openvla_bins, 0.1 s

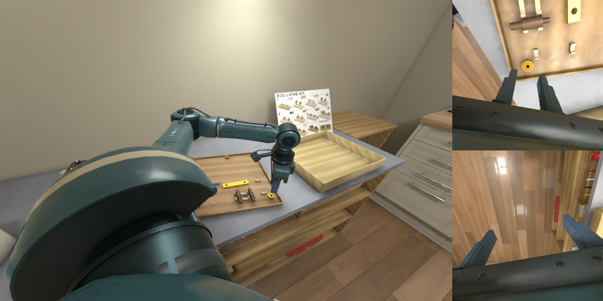R 430 91 153, 0 83 56, -54 -48 69, 110. L 175 129 553, 0 82 57, 22 -55 80, 34. Base. Head 57 34. Camera 494, 0 -83 -56

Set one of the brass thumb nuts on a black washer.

128 128 128 128 128 128 255 128 129 128 128 128 128 79 128 128 128 128 128
